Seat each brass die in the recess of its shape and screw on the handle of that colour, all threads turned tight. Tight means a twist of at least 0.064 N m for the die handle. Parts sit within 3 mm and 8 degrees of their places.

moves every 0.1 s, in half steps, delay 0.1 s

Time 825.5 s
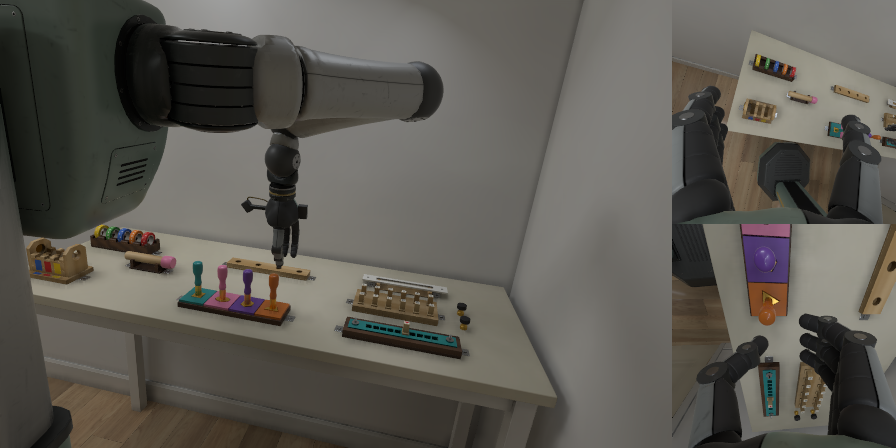C518 R473591464503599510508490599034t500473645i523525646m500525647r477525647e531495425 L316522478525577559596475493126t500576645i523426647m500426647r477426647e266464366

R575458548529500492500
R588458532523500494500
R595458521516500495500
R597458515512500495500e534494420
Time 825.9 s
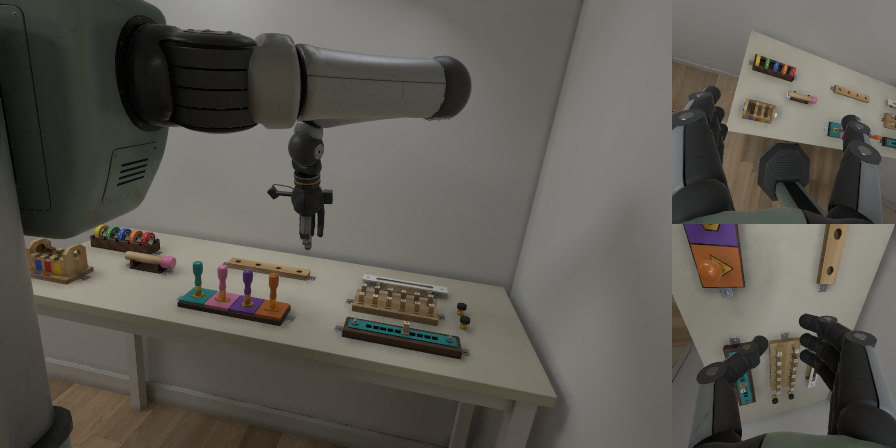C518 R490582474508596528507472596034t500473645i523525646m500525647r477525647e538493413 L316522478525577559596475493126t500576645i523426647m500426647r477426647e266464366

R581466510510500497500
R556476506506500496500
R532486504504500498500
R512494501
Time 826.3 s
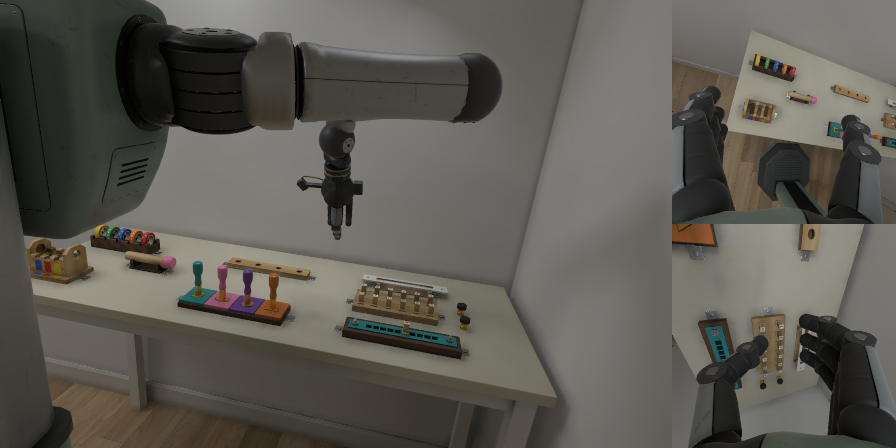C518 R505576477510594534506466594034t500473645i523525646m500525647r477525647e544493398 L316522478525577559597475493126t500576645i523426647m500426647r477426647e266464366

R502498498
hold
hold
hold
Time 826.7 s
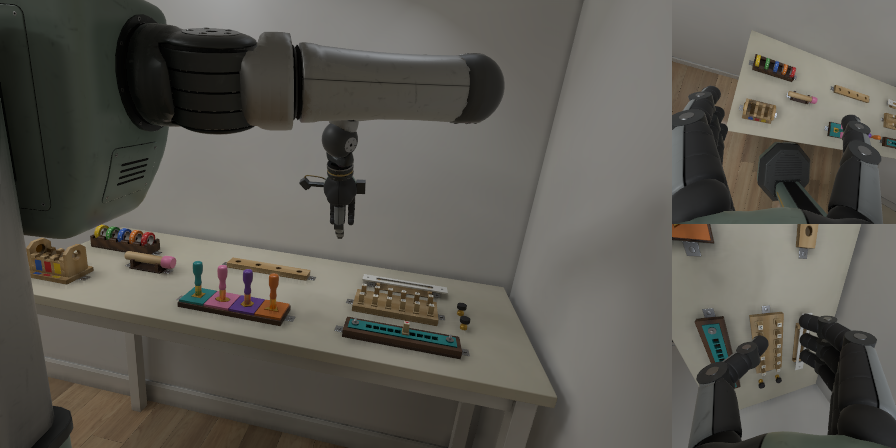C518 R506576477510593534506465594034t500473645i523525646m500525647r477525647e544494397 L316522478525577559597475493126t500576645i523426647m500426647r477426647e266464366

hold
hold
hold
hold
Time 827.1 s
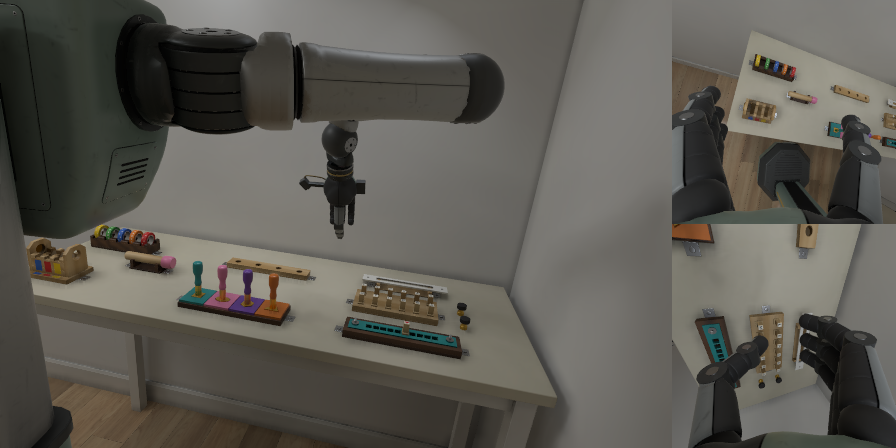C518 R506576477510593534506465594034t500473645i523525646m500525647r477525647e544494397 L316522478525577559597475493126t500576645i523426647m500426647r477426647e266464366

hold
hold
hold
hold
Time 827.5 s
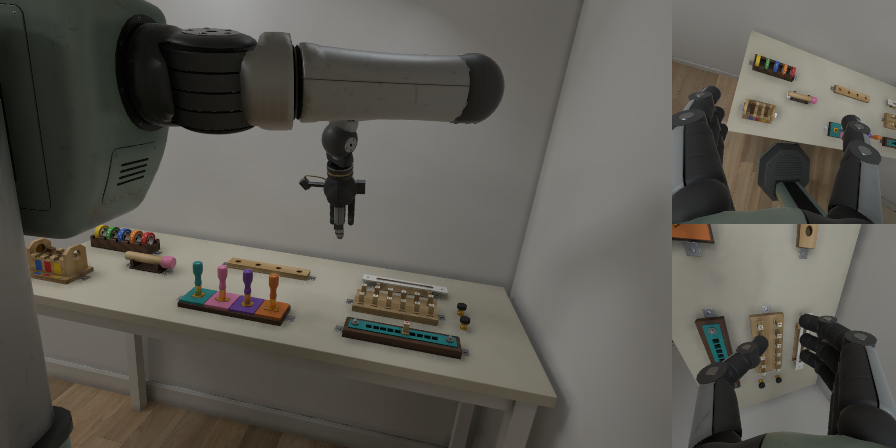C518 R506576477510593534506465594034t500473645i523525646m500525647r477525647e544494397 L316522478525577559597475493126t500576645i523426647m500426647r477426647e266464366

done
